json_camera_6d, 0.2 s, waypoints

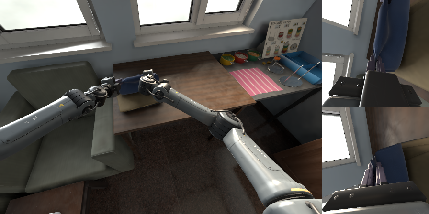R -60 -196 703, 2 -49 87, 14 87 48, 11. L -239 -147 667, 16 -49 85, 14 87 48, 7. Base. Head -18 54. Camera 1382, 0 -59 -81
{"right": {"position": [-0.060, -0.196, 0.703], "rotation": [0.990, -0.110, -0.085, 0.137, 0.867, 0.479], "gripper": 0.011}, "left": {"position": [-0.239, -0.147, 0.667], "rotation": [0.978, -0.043, -0.204, 0.138, 0.868, 0.477], "gripper": 0.007}, "base": [0.000, 0.000, 0.000], "head": [-0.313, 0.943]}

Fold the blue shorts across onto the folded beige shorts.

{"right": {"position": [-0.055, -0.181, 0.705], "rotation": [0.990, -0.111, -0.084, 0.138, 0.872, 0.471], "gripper": 0.006}, "left": {"position": [-0.235, -0.132, 0.669], "rotation": [0.976, -0.049, -0.211, 0.145, 0.871, 0.470], "gripper": 0.005}, "base": [0.000, 0.000, 0.000], "head": [-0.313, 0.943]}
